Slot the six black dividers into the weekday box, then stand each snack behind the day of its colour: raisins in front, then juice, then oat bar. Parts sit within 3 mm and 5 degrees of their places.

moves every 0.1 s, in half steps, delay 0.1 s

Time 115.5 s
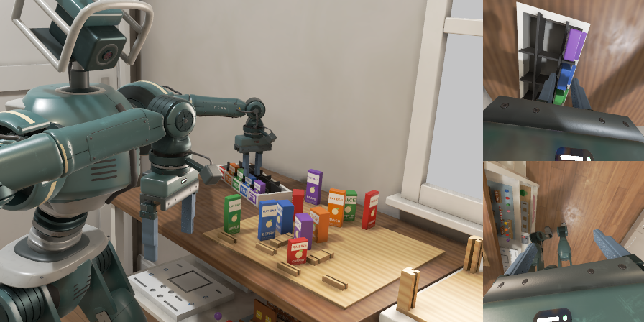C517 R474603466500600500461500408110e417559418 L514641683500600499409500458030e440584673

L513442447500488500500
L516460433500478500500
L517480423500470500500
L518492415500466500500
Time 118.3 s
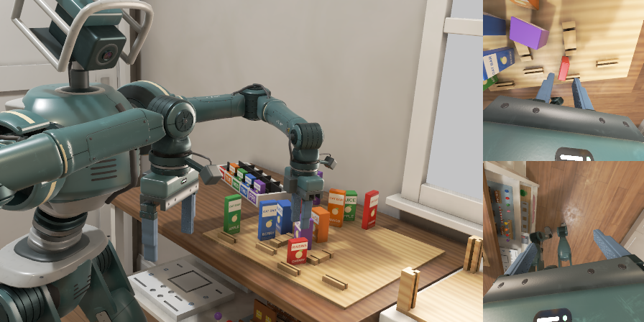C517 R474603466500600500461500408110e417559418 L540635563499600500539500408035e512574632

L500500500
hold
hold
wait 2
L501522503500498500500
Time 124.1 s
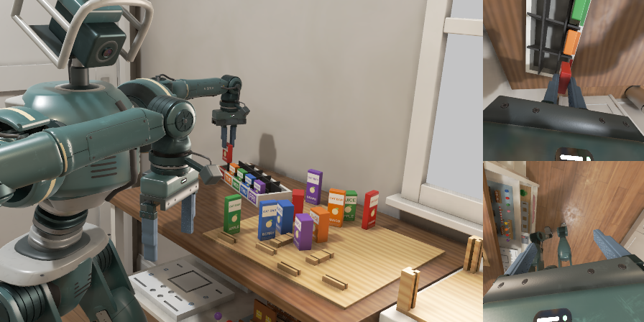C517 R474603466500600501461500408110e417559418 L494632725500600500409500458018e440577674

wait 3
L502520501
L504540501
L504552499
L502554501
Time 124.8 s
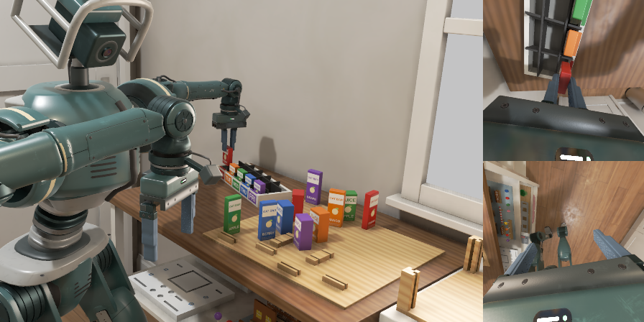C517 R474603466500600501461500408110e417559418 L494636726500600499409500458018e441578674

L500546500
L500532500
hold
L500504500
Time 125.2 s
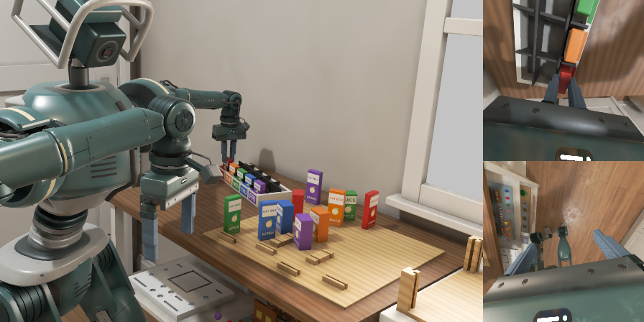C517 R474603466500600501461500408110e417559418 L495646726500600499409500458018e442581673

hold
hold
L500498500500500500511
hold
L500500500
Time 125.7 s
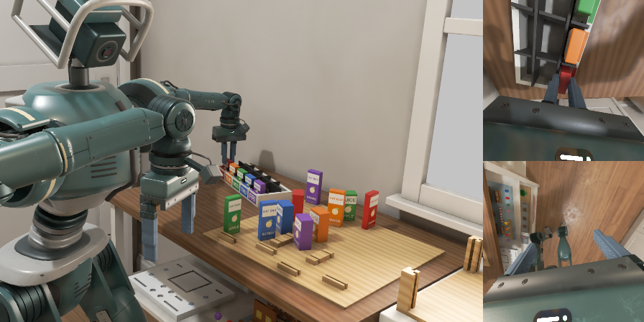C517 R474603466500600501461500408110e417559418 L495646726500600499409500458019e442581673

hold
hold
hold
L506484483500500500521
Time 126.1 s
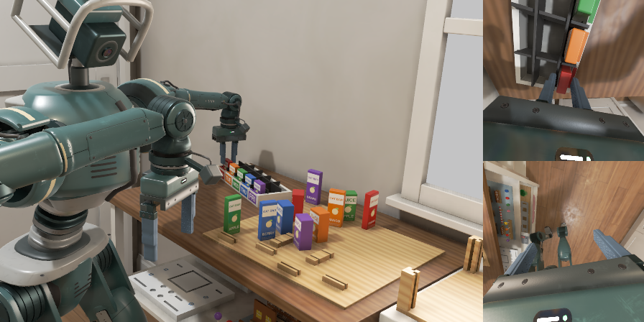C517 R474603466500600501461500408110e417559418 L495646726500600499409500458029e442581673

L514470462e477494500
L521472435e468494499
L531482415500502500500e471494498
L535486404500504500500e477494498
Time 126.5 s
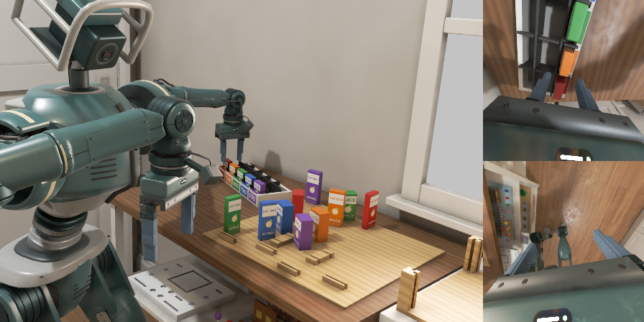C517 R474603466500600500461500408110e417559418 L498641715500600500409500458050e438580673

L536490400500504500500e484496498
L535490402500504500500e494500498
L535488402498504499500e502498501
L538490401498504499500e510494502
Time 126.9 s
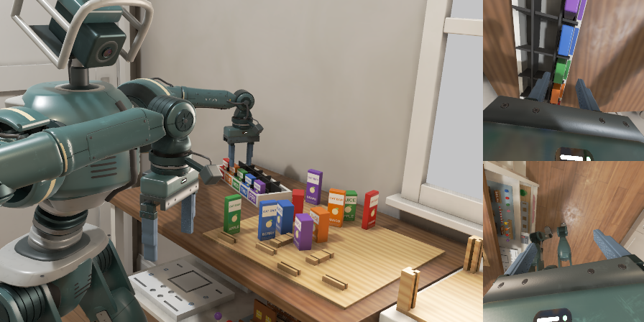C517 R474603466500600500461500408110e417558417 L507638692500600500408500461050e434578673

L536492400e516504502
L538488401498504499500
L535490402
L535490402500504500500
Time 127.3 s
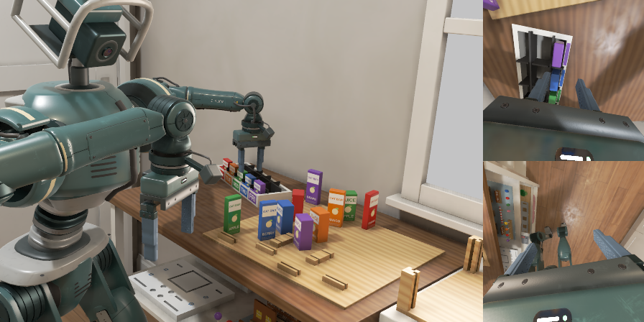C517 R474603466500600500461500408110e417559418 L513637673500600500407500463050e438578673

L536490400500504500500
L535490402e556500499
L535488402497504501500e561504496
L536488400e569502493
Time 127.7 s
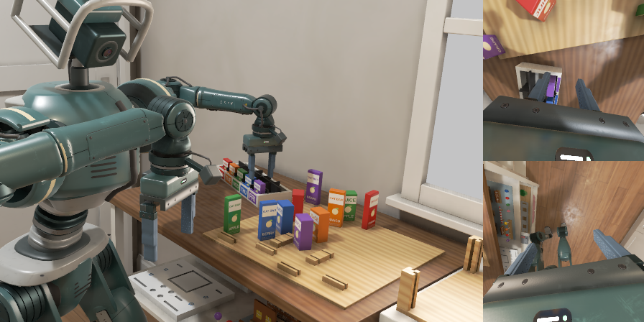C517 R474603466500600500461500408110e417559418 L522634649500600500406500466050e451578673

L536490400500504500500e572498490
L535490402500504500500
L535490402500504500500
L535490402500504500500
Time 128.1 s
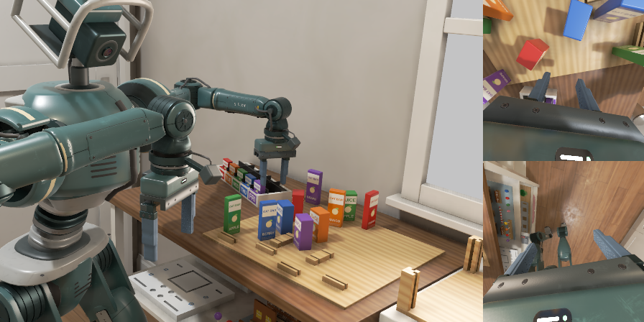C517 R474603466500600500461500408110e417559417 L528632631499600500405499468050e463577671

L533490408
L526490427498502499500
L518494449
L510498474
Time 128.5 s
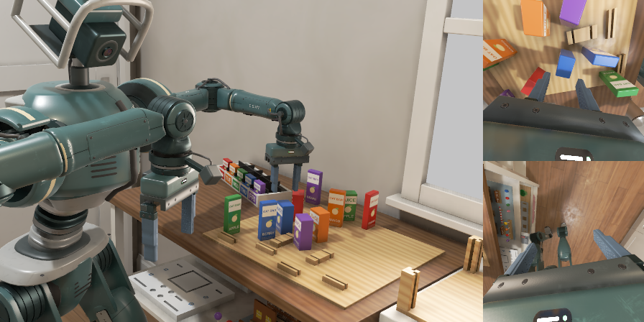C517 R474603466500600500461500408110e417559417 L535630613499600500405499470050e480576665

hold
hold
hold
hold
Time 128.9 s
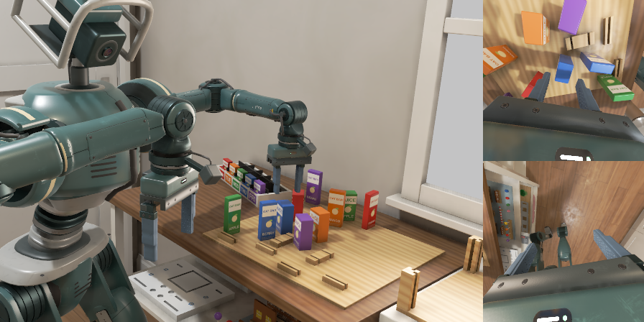C517 R474603466500600500461500408110e417559417 L535630611499600500405499470050e482576664

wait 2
L500524500500502500500
L500546500
L498554499500502500500
L500546500
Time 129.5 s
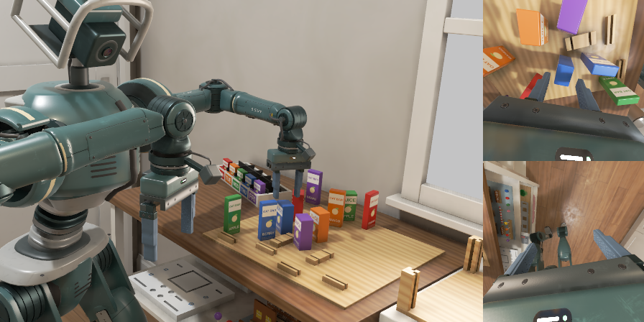C517 R474603466500600501461500408110e417559417 L535636611499600500404499471050e482576663

L500528500
L500510500
hold
L500500500500500500482
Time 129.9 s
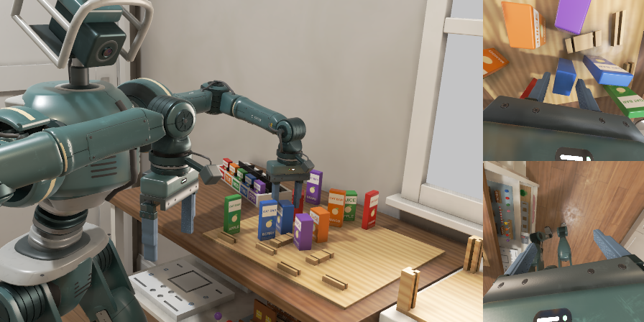C517 R474603466500600501461500408110e417559417 L535641611500600500404499471050e483577663

hold
hold
hold
hold
